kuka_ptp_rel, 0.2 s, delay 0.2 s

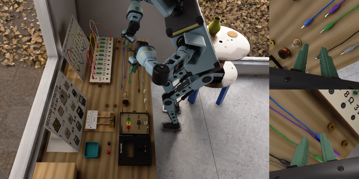R joints 132 24 -113 115 -106 76 39, 482 -96 93, 31 -11 -94, 77 -55 32, 24. L joints 130 59 -102 136 -104 89 24, 419 262 141, 25 14 -96, -76 -58 -28, 24. Torso joints 370. Base. Camera 458 1596 1420, -3 -67 -74, -100 0 4

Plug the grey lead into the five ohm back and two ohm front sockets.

R: PTP_REL {A1 -0.01, A2 -2.57, A3 -2.25, A4 1.86, A5 4.94, A6 5.62, A7 -7.17}
L: PTP_REL {A1 -1.86, A2 -10.32, A3 -3.55, A4 -2.28, A5 3.55, A6 4.66, A7 -1.20}
SET_torso({t1 1.3})
